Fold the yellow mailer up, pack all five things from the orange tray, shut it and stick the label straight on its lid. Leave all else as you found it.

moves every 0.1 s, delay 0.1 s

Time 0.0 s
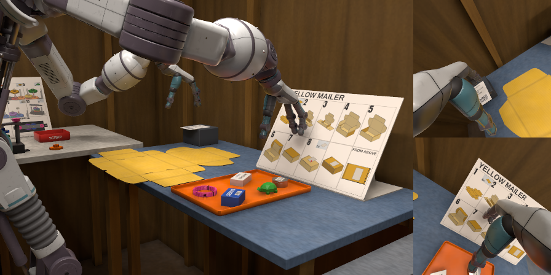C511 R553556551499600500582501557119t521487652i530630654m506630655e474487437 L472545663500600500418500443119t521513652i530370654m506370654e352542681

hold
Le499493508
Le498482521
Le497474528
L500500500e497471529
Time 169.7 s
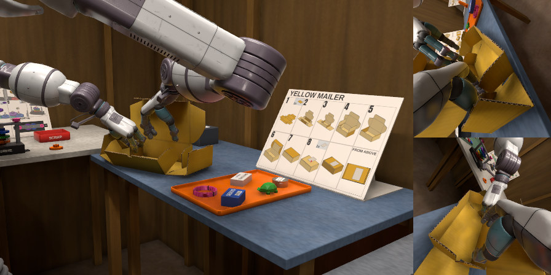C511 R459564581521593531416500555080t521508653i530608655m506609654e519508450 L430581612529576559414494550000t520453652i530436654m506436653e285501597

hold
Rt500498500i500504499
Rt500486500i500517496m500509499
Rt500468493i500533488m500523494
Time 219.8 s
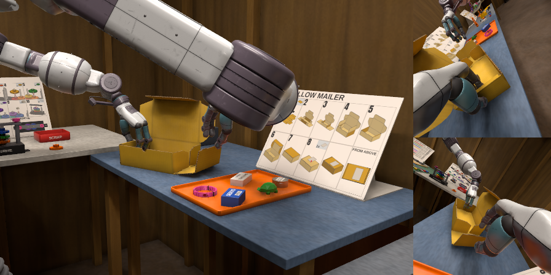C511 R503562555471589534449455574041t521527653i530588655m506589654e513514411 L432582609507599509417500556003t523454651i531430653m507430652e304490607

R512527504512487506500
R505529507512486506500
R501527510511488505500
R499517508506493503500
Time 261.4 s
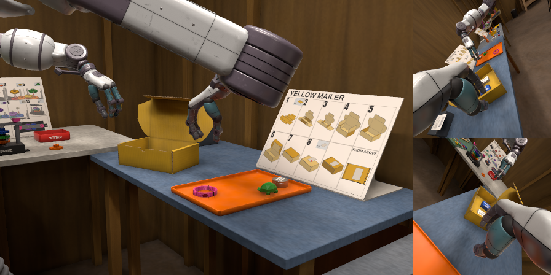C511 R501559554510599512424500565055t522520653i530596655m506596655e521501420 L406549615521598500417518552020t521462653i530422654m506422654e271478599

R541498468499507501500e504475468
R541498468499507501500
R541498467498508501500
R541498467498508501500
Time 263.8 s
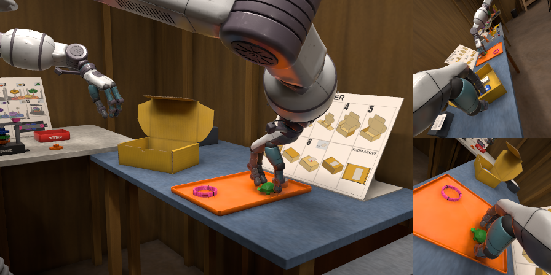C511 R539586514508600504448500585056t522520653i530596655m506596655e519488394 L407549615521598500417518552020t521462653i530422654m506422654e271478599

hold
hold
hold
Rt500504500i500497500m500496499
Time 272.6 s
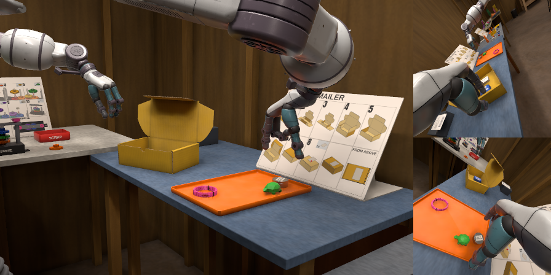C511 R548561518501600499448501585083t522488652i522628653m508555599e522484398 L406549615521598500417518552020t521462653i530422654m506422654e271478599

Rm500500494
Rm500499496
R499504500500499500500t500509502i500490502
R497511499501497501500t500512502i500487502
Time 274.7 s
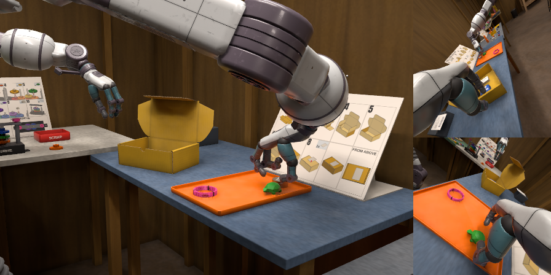C511 R543583516497600504431495572030t524524633i524592635m508555593e519497403 L406549615521598500417518552020t521462653i530422654m506422654e271478599

R501522499
R500522500e499508505
R501513500
R502507499
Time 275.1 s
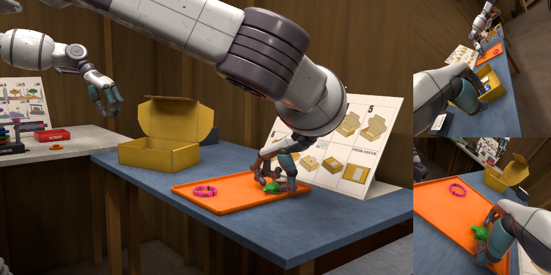C511 R543590516497600504431495573030t525524633i524592635m508555593e519500405 L407549615521598500417518552020t521462653i530422654m506422654e271478599

R500508499
R500508499t499500500
hold
hold
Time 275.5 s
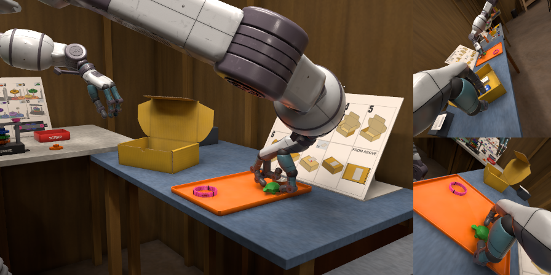C511 R543590516498600502431497573029t524524633i524592635m508555593e519500405 L406549615521598500417518552020t521462653i530422654m506422654e271478599

hold
R500503499
R500499500t499499501
R497498504t500499501
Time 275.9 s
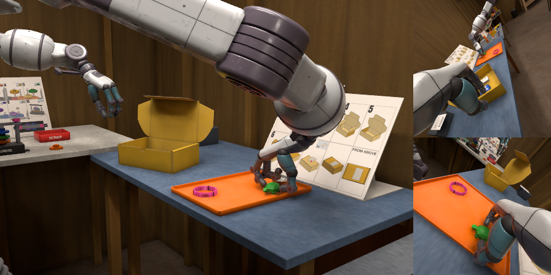C511 R543590516498600502431497573029t524524633i524592635m508555593e519500405 L406549615521598500417518552020t521462653i530422654m506422654e271478599

R492499508501500501500t500499501
R489499511
R489499511
R494501505
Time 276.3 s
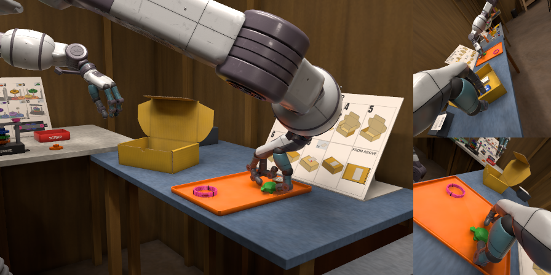C511 R540590520497600503431496573030t524523634i524592635m508555593e519501406 L406549615521598500417518552020t521462653i530422654m506422654e271478599

R500504500
R502505498
R501506499
R500504500
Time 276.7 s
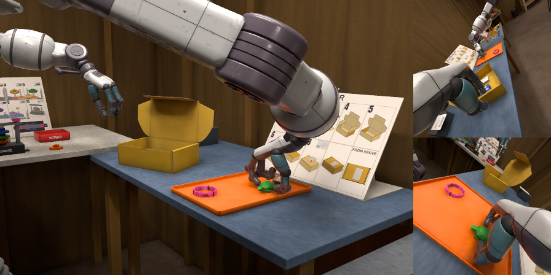C511 R539591520497600503431496573030t524523634i524592635m508555593e518502407 L407549615521598500417518552020t521462653i530422654m506422654e271478599

hold
Rt500501500
hold
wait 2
Rt501500499
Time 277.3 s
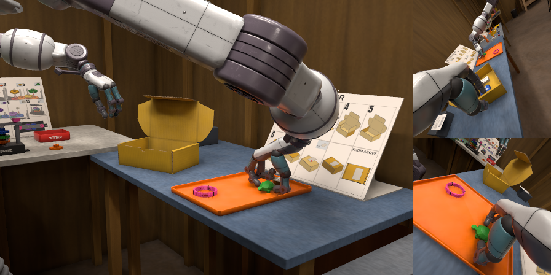C511 R539592520497600503431496573029t524524633i524592635m508555593e518502407 L406549615521598500417518552020t521462653i530422654m506422654e271478599

R500501499
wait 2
Rt500499501
hold
R500502500
R500503500m500499501
R500504500t499503500i500497500m500500501
Rt500505500i501495500
hold
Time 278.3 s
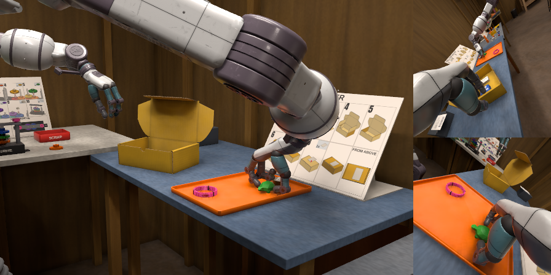C511 R539592520498600503431496573028t524525633i525591635m508554593e518502407 L406549615521598500417518552020t521462653i530422654m506422654e271478599

Rt500504500i501495500
R500504500t500499500i501495500
Ri501495500
Rt499500500i500499499
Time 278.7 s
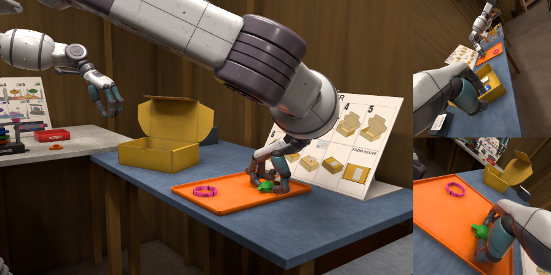C511 R539592520497600503431496573023t524527633i526586635m508554593e518502407 L406549615521598500417518552020t521462653i530422654m506422654e271478599

Rt500504500i500498499m500500498
Rt500506499i500497498m500500496
R500502500t500506499i500495498
R500499500t500506499i501494498m500500496
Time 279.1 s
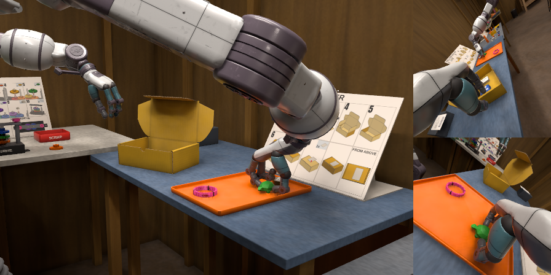C511 R539592520498600503431496573021t524528632i526585635m508555591e518502407 L406549615521598500417518552020t521462653i530422654m506422654e271478599

R500495500m500500496
R500492501m500500496
R499490500m500500496
R499489500
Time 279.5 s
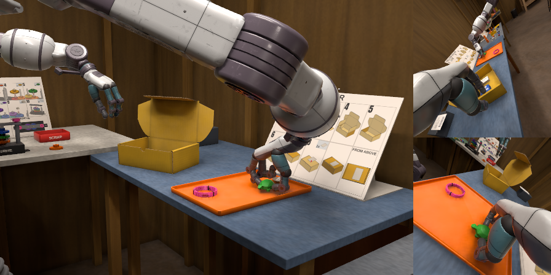C511 R539590520497600503431496573020t524530633i526585635m508555586e518502407 L407549615521598500417518552020t521462653i530422654m506422654e271478599

R500491500m500500496
hold
Rm500500496
hold
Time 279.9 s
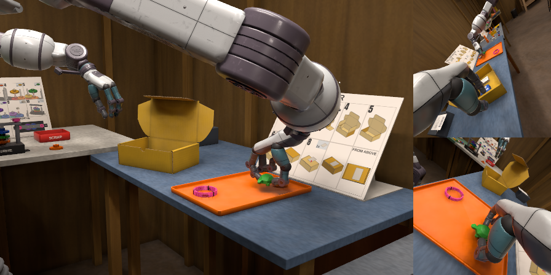C511 R539587520497600503431496573020t524530633i526586635m508555581e519500406 L406549615521598500417518552020t521462653i530422654m506422654e271478599

Rm500501498
R500494500
R500484500
R498472500
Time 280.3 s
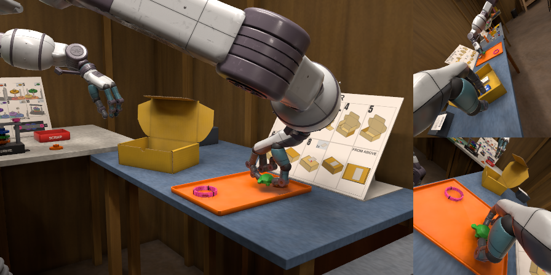C511 R539586520497600503431496573020t524530633i526586635m508555578e519500405 L406549615521598500417518552020t521462653i530422654m506422654e271478599

R494463500e505480491
R488461504e506479493
R484464509
R477475516
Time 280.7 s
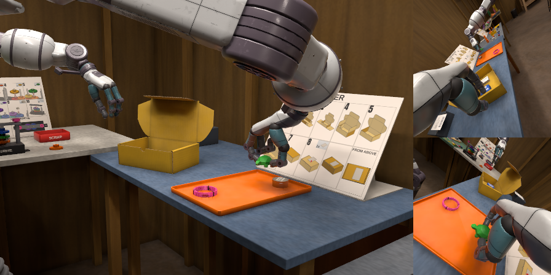C511 R537572521498600503431496573020t524530633i526586635m508556578e521492402 L407549615521598500417518552020t521462653i530422654m506422654e271478599

R472487524501499500500
R467498529
R466501530
R467500530
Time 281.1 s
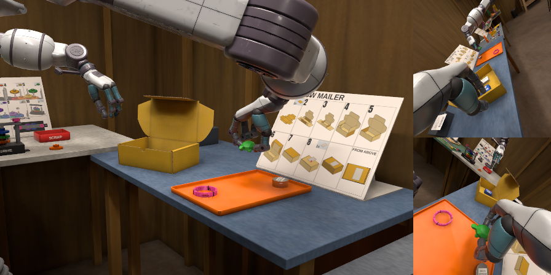C511 R523565532498600504431496572020t524530633i526586635m508556578e521495407 L406549615521598500417518552020t521462653i530422654m506422654e271478599

R467500529501499500500e499513520
R466500529e499513521
R467499530e498514522
R466502529501500500500e497516523
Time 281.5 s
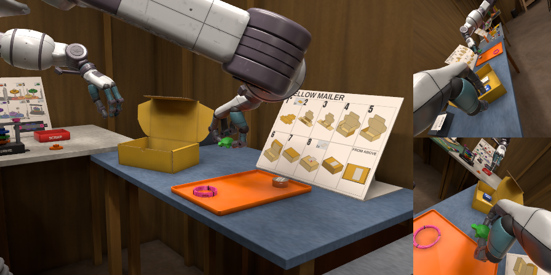C511 R511565543498600504430496571020t524530633i526586635m508556578e521499414 L407549615521598500417518552020t521462653i530422654m506422654e271478599

R467500530e497515524
R467501529501499500500
R466500529
R466500529501499499500
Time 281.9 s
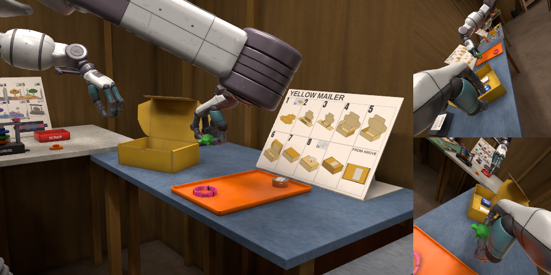C511 R494565557498600505429495571020t524530633i526586635m508556578e519508429 L406549615521598500417518552020t521462653i530422654m506422654e271478599

R466500529
R465501527
R464502526501500500500
R464501526502499500500
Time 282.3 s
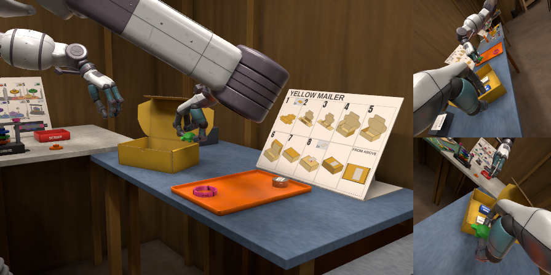C511 R479566569499600505429496570020t524530633i526586635m508556578e516515441 L406549615521598500417517552020t521462653i530422654m506422654e271478599

R463502524e491511527
R463503523e491511527
R462503523501500499500e489512527
R461504522
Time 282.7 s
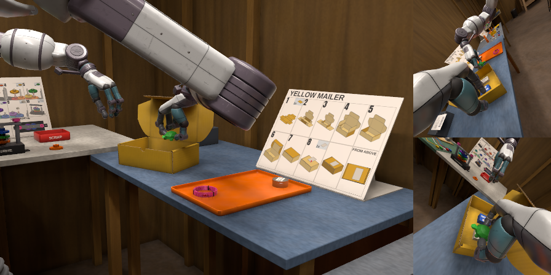C511 R466567579499600506428495570020t524530633i526586635m508556578e513519450 L407549615521598500417518552020t521462653i530422654m506422654e271478599

R462502522501499500500
R464506522501499500500
R468511521
R477511516
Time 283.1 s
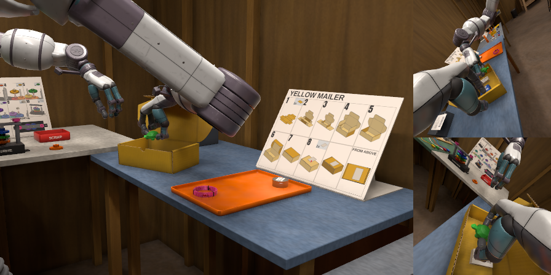C511 R449569588499600507428495569020t524530633i526586635m508556578e506524463 L406549615521598500417518552020t521462653i530422654m506422654e271478599

R489505507
R498501501
hold
hold
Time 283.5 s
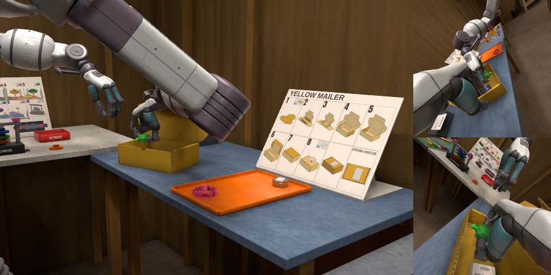C511 R443572593500600507428495569020t524530633i526586635m508556578e503527468 L406549615521598500417518552020t521462653i530422654m506422654e271478599

hold
R499516501502505500500
R498532502503510499500
R498541500502510499500
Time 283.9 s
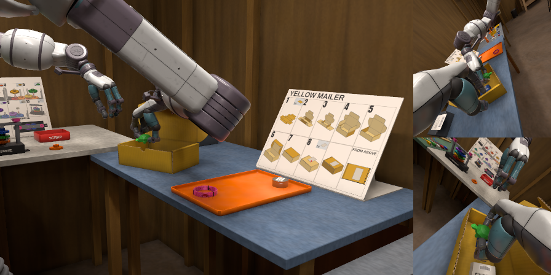C511 R443574593500600509430494571020t524530633i526586635m508556578e502528466 L406549615521598500417518552020t521462653i530422654m506422654e271478599

R499536501502508499500
R499527500
R499517500
R500510501501500500500
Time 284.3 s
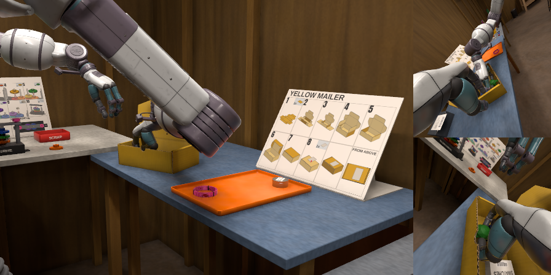C511 R443589593502599510438493578020t524530633i526586635m508556578e497535462 L406549615521598500417518552020t521462653i530422654m506422654e271478599

R499507500
R500504499
hold
hold
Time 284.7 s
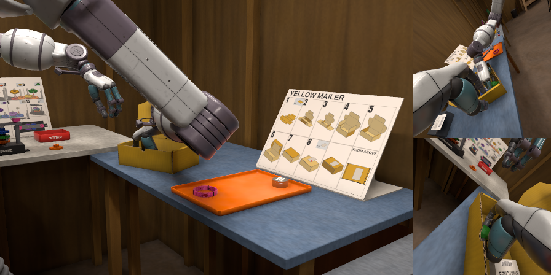C511 R443592593502599511438492578020t524530633i526586635m508556578e496536462 L406549615521598500417518552020t521462653i530422654m506422654e271478599

hold
hold
Rt501503499i501495500
Rt500501500i500498500
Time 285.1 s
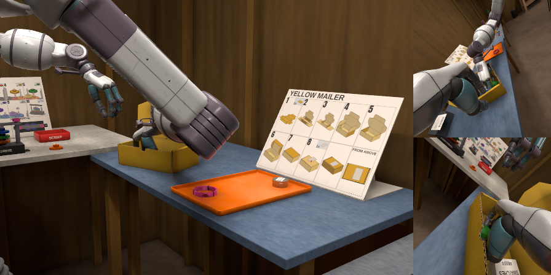C511 R443592593502599511438492578020t524530633i526586635m508556578e496536462 L406549615521598500417518552020t521462653i530422654m506422654e271478599

Rt500499500i500500499
Ri500500499
Rt500499500i500500499
Rt500499500i500501500
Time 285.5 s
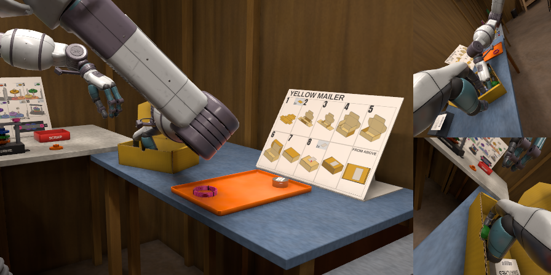C511 R443592593502599511438492578022t524529633i525587635m508556578e496536462 L406549615521598500417518552020t521462653i530422654m506422654e271478599

Rt500496500i500503500
Rt500493501i499506501m500498504
Rt500493502m500499507
Rt499495502m500500513
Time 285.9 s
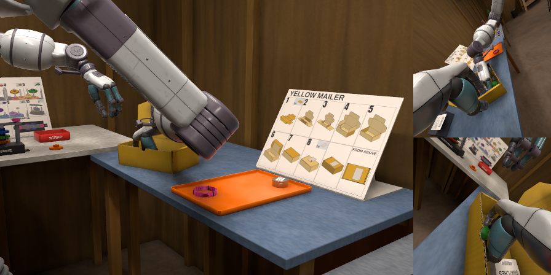C511 R443592593502599511438492578028t524524633i525591635m508554580e496536462 L406549615521598500417518552020t521462653i530422654m506422654e271478599

Rt499496501m500500512
Rm500500508
Rt500498501m500500502
hold
